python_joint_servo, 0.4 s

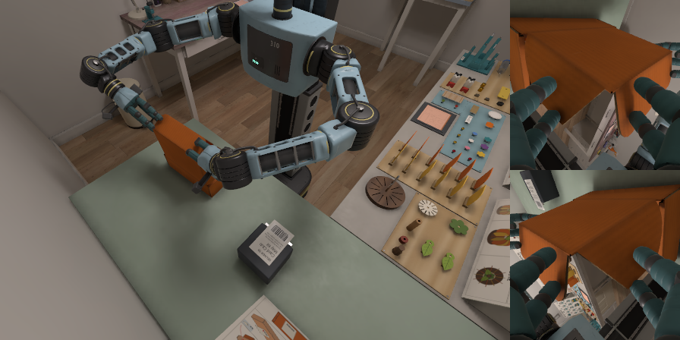R joints 81 38 -74 64 -50 88 -58, 541 -117 207, -23 76 -61, -20 -65 -73, 69, tips 19 -43 131, 19 43 131, -19 44 131, -19 -43 131. L joints 93 45 -95 75 -36 75 -58, 529 115 207, -16 -77 -62, 25 -64 73, 70, tips 19 43 131, 19 -43 131, -19 -43 131, -19 43 131. Torso joints 657. Base. Camera 756 515 752, -44 -39 -81, -67 74 0
right.servo_j([1.412, 0.664, -1.287, 1.117, -0.867, 1.534, -1.014])
right.gripper.move(0.069)
right.move_thumb(0.019, -0.043, 0.131)
right.move_index(0.019, 0.043, 0.131)
right.move_middle(-0.019, 0.044, 0.131)
right.move_ring(-0.019, -0.043, 0.131)
left.servo_j([1.631, 0.788, -1.664, 1.308, -0.629, 1.300, -1.019])
left.gripper.move(0.070)
left.move_thumb(0.019, 0.043, 0.131)
left.move_index(0.019, -0.043, 0.131)
left.move_middle(-0.019, -0.043, 0.131)
left.move_ring(-0.019, 0.043, 0.131)
torso.move(0.657)
base.move(0.000, 0.000, 0.000)

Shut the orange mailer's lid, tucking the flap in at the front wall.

right.servo_j([1.322, 0.784, -1.282, 1.436, -0.965, 1.270, -1.038])
right.gripper.move(0.060)
right.move_thumb(0.019, -0.043, 0.132)
right.move_middle(-0.019, 0.043, 0.132)
left.servo_j([1.597, 0.885, -1.676, 1.592, -0.765, 1.016, -1.041])
left.gripper.move(0.060)
